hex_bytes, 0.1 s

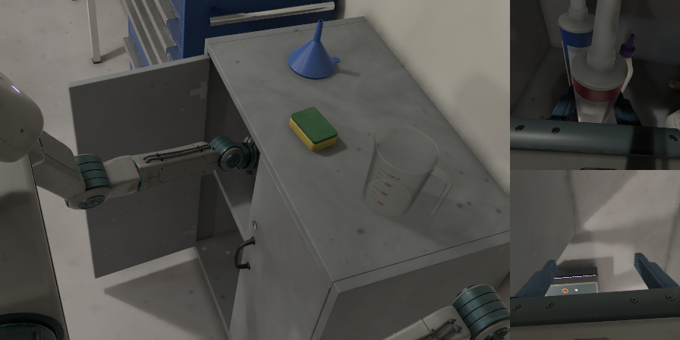R 434 1016 471, 0 100 0, 36 0 -93, 110. L 216 1221 1132, 78 49 39, 45 0 -89, 48. Camera 1853, 8 74 67, 99 -11 0

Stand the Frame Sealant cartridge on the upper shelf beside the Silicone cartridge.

8057FB8038008008000007FB7FC8078008008005CB
